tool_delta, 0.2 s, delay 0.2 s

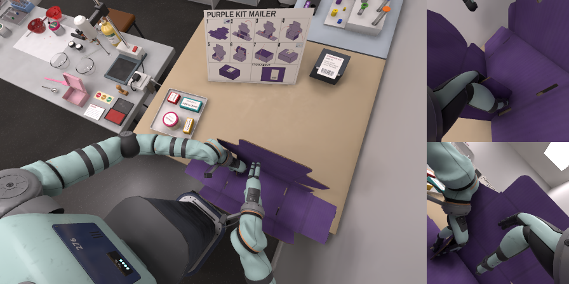R 46 658 90, 11 88 46, 20 -47 86, 81, tips 13 -11 103, 18 89 104, 3 90 105. L 1 809 145, 0 100 0, -97 0 24, 0, tips 16 -30 104, 18 -41 105, 3 -40 104. Base. Camera 1623, -12 94 32, 99 13 0

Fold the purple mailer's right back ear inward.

R497502505500500500500t499500499i500500500m500500500 L498501516500499500501t497490497i498507497m500501500 B500500500
